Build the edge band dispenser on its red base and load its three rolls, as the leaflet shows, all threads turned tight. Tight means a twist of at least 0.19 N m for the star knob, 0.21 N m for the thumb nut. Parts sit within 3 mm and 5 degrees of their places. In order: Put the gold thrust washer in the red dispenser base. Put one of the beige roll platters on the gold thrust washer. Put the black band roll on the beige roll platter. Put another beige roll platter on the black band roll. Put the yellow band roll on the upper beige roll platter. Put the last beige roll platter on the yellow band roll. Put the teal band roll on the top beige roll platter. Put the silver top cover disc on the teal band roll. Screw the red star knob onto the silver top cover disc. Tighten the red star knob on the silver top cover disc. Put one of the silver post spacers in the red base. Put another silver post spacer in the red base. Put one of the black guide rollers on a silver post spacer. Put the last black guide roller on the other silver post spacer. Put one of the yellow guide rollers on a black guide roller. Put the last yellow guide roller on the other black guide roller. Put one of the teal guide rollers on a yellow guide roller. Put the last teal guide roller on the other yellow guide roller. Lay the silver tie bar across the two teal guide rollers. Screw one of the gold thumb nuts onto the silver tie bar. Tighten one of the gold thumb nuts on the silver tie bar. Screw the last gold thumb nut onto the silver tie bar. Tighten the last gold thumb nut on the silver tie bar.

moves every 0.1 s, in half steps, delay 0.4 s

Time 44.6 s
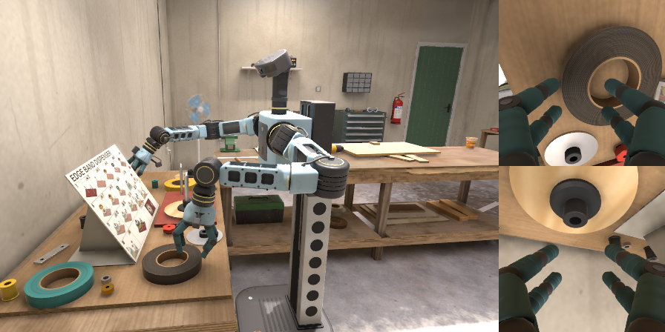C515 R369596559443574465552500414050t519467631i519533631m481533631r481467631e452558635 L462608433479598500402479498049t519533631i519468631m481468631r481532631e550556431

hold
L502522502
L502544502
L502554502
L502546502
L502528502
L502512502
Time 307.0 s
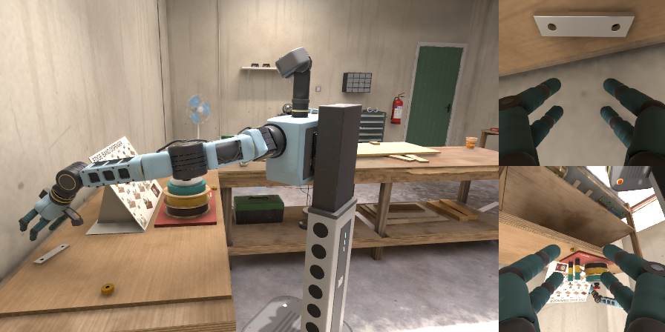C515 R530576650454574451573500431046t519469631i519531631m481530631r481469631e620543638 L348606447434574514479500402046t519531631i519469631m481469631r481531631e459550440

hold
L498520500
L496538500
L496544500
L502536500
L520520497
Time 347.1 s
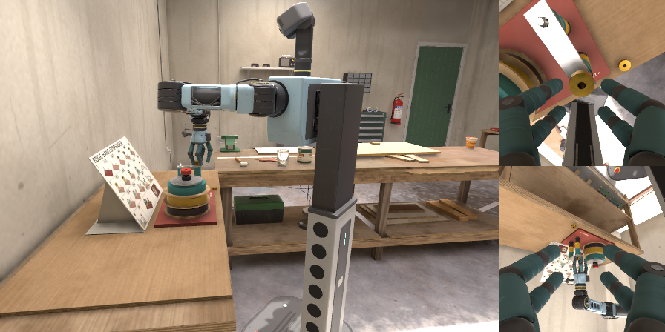C515 R530540651454574451573500431046t519469631i519531631m481530631r481469631e620508638 L447581567500600500522499598041t519528631i519472631m481473631r481528631e439510492

L487498513500368500500
L485500509500368500500
L482500507500368500500
L480500503500366502500
L480498499500366502500
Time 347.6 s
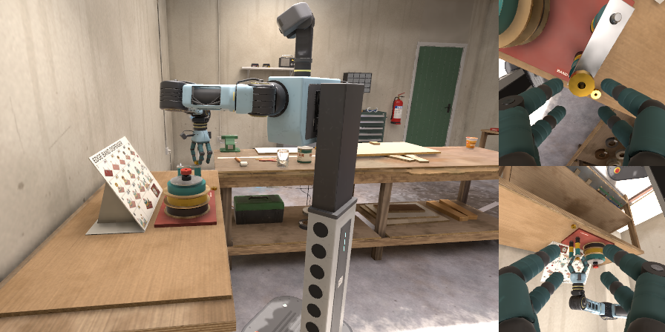C515 R530540651454574451573500431046t519469631i519531631m481530631r481469631e620508638 L446581572500600500428500569041t519528631i519472631m481473631r481528631e439511496

L480498493500368500500e498498500
L481498489500370500500e500496496
L483500487500380500500e502496494
L487500487500396500500e500498494
L493498490500432500500
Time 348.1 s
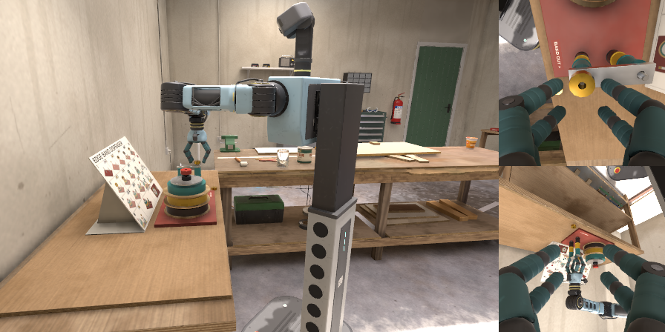C515 R530540651454574451573500431046t519469631i519531631m481530631r481469631e620508638 L441581573499600500403499475041t519528631i519472631m481473631r481528631e439511497

L498498494500466500500
hold
hold
hold
L500500496500504500500t500495500i500505500m500505500r500494500
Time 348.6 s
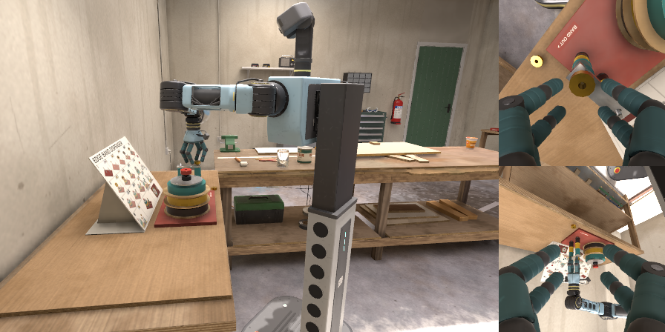C515 R530540651454574451573500431046t519469631i519531631m481530631r481469631e620508638 L439581571500600499441499420041t519528631i519472631m481473631r481528631e439511496

L502500496500506500500t500489500i500511500m500511500r500488500
L502500498500506500500t500489500i500511500m500511500r500488500
L502500498500512500500t500495500i500505500m500504500r500496500
L504500502500532500500t500493497i500513495m500512495r500487495
L508500503500560500500t500481491i500530485m500528485r500472485
L512498507502590500500t500471483i500543471m500540472r500460471
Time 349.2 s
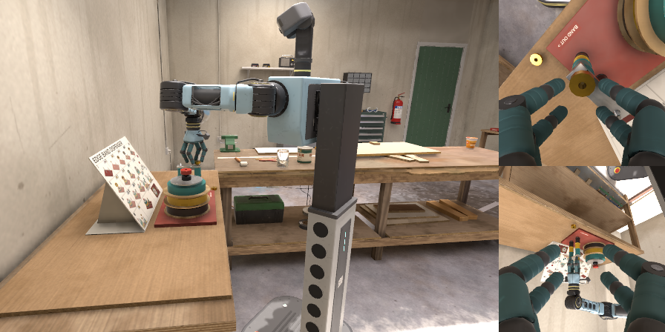C515 R530540651454574451573500431046t519469631i519531631m481530631r481469631e620508638 L439581571500600499440499420027t519521631i519478631m481479631r481521631e439511496

L516498507502614500500i500542471m500530478r500470477
L520498505500628500500t500470484i500544470m500529479r500471478
L524498500500632500500
L524498496500632500500e498496502
L524498492500632500500e502496498
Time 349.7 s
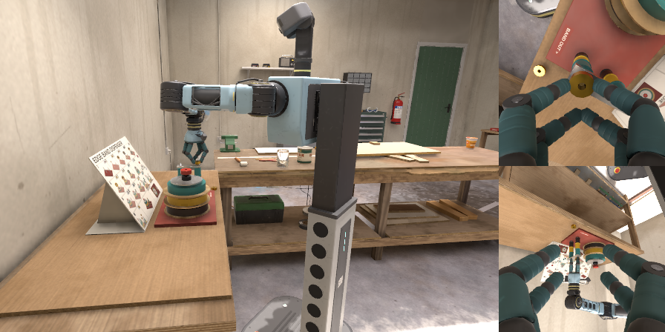C515 R530540651454574451573500431046t519469631i519531631m481530631r481469631e620508638 L440581572500600500413500451020t519517629i519482630m481495625r481505625e439511497

L521498487500632500500e499496492
L519498483500632500500e499496490
L515498481500632500500
L511498477500634500500
L506498476500634500500
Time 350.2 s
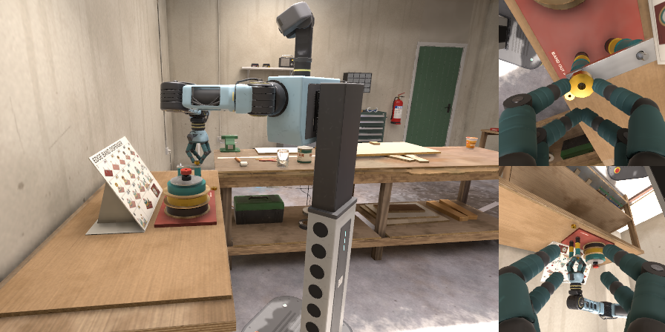C515 R530540651454574451573500431046t519469631i519531631m481530631r481469631e620507637 L445581572500600500412500548020t519517629i519482630m481495626r481505626e439511497

L502498476500632500500
L498498476500632500500
L494498476502632500500e501494484
L491498479502634500500
L487498481500632500500
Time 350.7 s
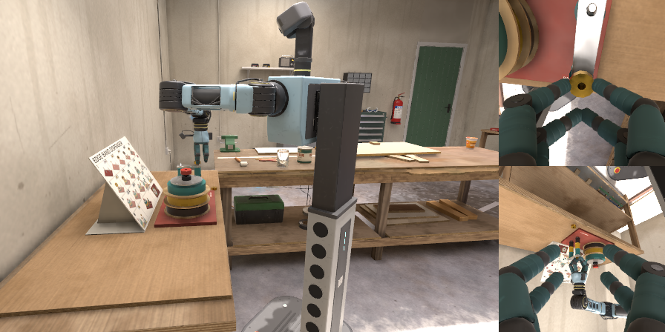C515 R530540651454574451573500431046t519469631i519531631m481530631r481469631e620507637 L447581569500600500495500600020t519517629i519482630m481495626r481505626e439511493

L483498485500634500500
L481498489500632500500
L480498493500634500500
L480498497500634500500e500494500
L480498501500634500500i501544469m500529478
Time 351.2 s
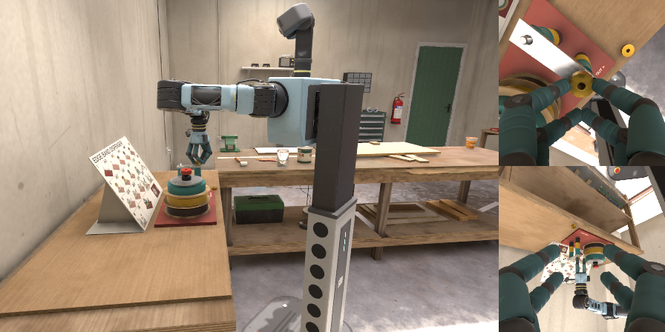C515 R530540651454574451573500431046t519469631i519531631m481530631r481469631e620508638 L445581564500600500582500557020t519517629i519482630m481495626r481505626e438510489

L480498505500632500500
L483498509500632500500
L487498513500630500500
L489498515500622498500
L493498512500604498500
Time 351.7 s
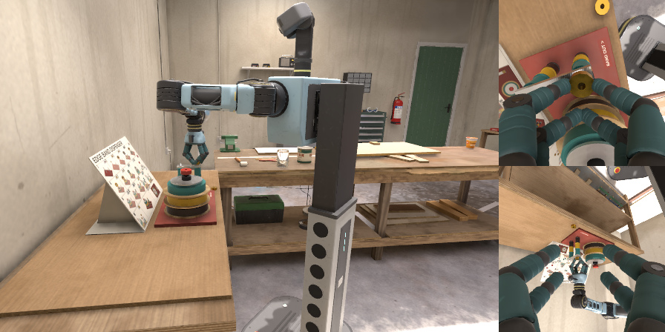C515 R530540651454574451573500431046t519469631i519531631m481530631r481469631e620508638 L441581564500600499591500459020t519517629i519482630m481495626r481505626e438510489

L497498508502568500500
L500498502502534500500
hold
hold
hold
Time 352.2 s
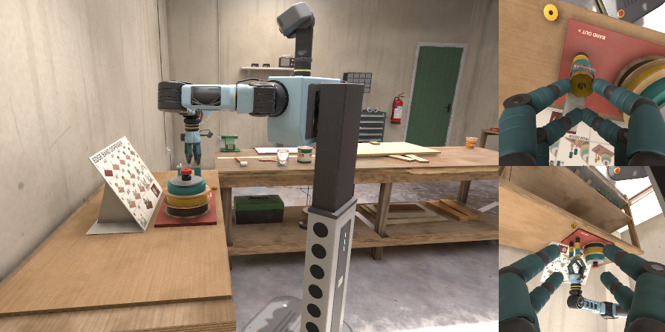C515 R530540651454574451573500431046t519469631i519531631m481530631r481469631e620508638 L438581567500600499524499403020t519518629i519482630m481495626r481505626e439511492

L502498498500496500500t499477490i501536479m500523485r500477484
L502498498500494500500t500492497i500514495m500508495r500491495
L502498498500494500500t500501500i500499500m500499500r500501500
L502498496500488500500t500503500i500497500m500497500r500503500
L501498492500468500500t500504500i500495500m500496500r500505500
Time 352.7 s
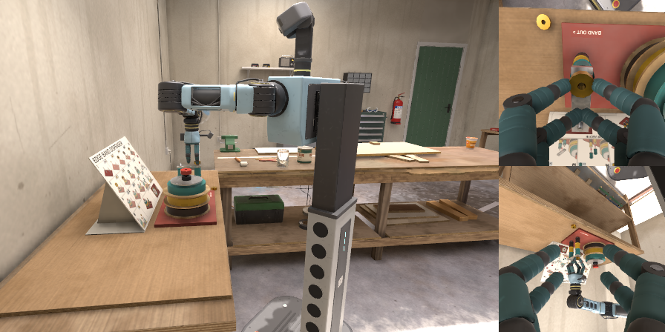C515 R530540651454574451573500431046t519469631i519531631m481530631r481469631e620508637 L438581567500600500516500401020t519518629i519482630m481495626r481505626e439511492

L503498488500440500500t500509501i500491500m500485503r500515503e500494496
L507498484500408500500t500509501i500493500m500483504r500517504e501492490
L511500481500386500500t500504501m500485504r500515504
L515500483500374500500i500499500m500490502r500509502
L519498487500370500500r500505501
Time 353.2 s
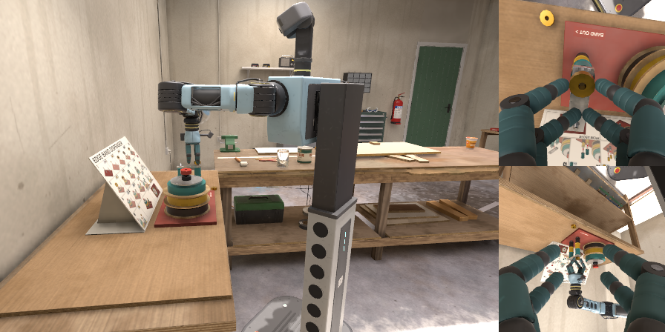C515 R530540651454574451573500431046t519469631i519531631m481530631r481469631e620507638 L438581567500600500535500406032t519524630i519476631m481489627r481512627e438511491

L519498489500368500500
L522500493500366500500r500502500
L522500497500366500500e500496502
L522500503500366500500
L520498507500368500500m500499500
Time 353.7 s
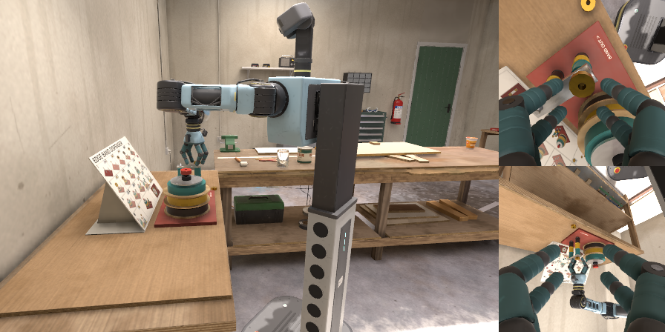C515 R530540651454574451573500431046t519469631i519531631m481530631r481469631e620508638 L441581564500600500596500472040t519528631i519472631m481473631r481527631e438510489

L519498511500368500500
L515500513500368500500
L511500515500366500500e501498520
L507500516500366500500
L503498518502366500500
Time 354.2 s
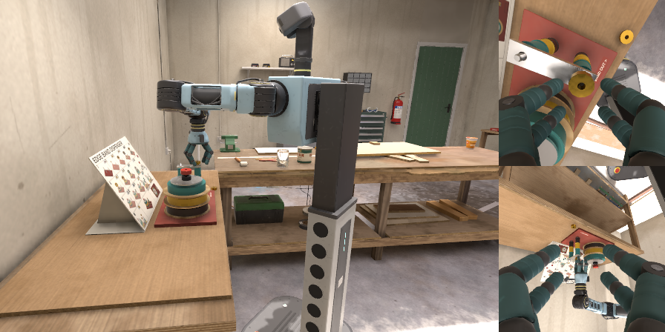C515 R530540651454574451573500431046t519469631i519531631m481530631r481469631e620508638 L446581565500600500574500567040t519528631i519472631m481473631r481528631e438510490

L499498518502368502500
L495500516500368500500
L491500515500368500500
L489500513500366500500
L485498511500366500500e501500516
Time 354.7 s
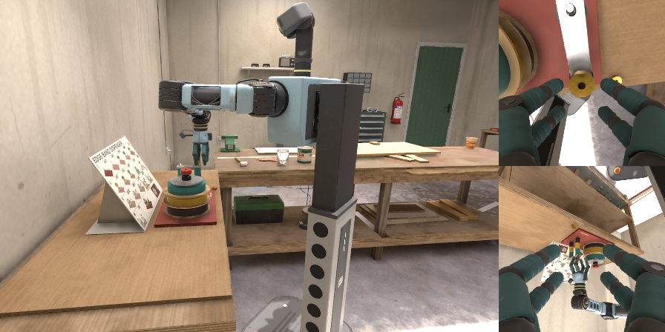C515 R530540651454574451573500431046t519469631i519531631m481530631r481469631e620508638 L447581569500600501481499598040t519528631i519472631m481472631r481528631e439511494

L482498507500368500500e501498512
L480498503500368500500e501496508
L480500497500368502500e500500504
L480500493500368502500
L479500489500368500500
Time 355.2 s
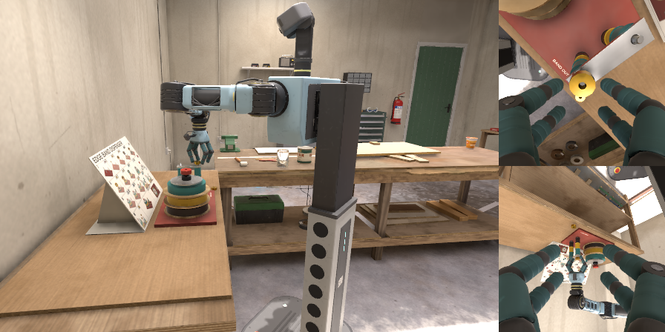C515 R530540651454574451573500431046t519469631i519531631m481530631r481469631e620508638 L444581573500600500406500535040t519528631i519472631m481472631r481528631e439511497

L483498487500378500500
L487498487500396500500
L493498490500432500500
hold
L500500496
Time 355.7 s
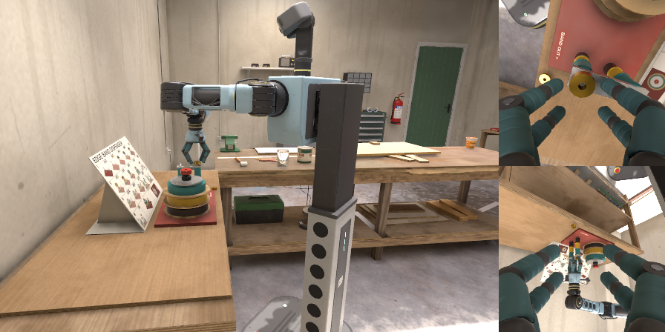C515 R530540651454574451573500431046t519469631i519531631m481530631r481469631e620508637 L440581572500600500420499440040t519528631i519472631m481472631r481528631e439511497

hold
hold
L500500498500502500500t499488500i500511500m500511500r500489500
L500500498500504500500
L502498498500506500500t500489500i500511500m500511500r500489500
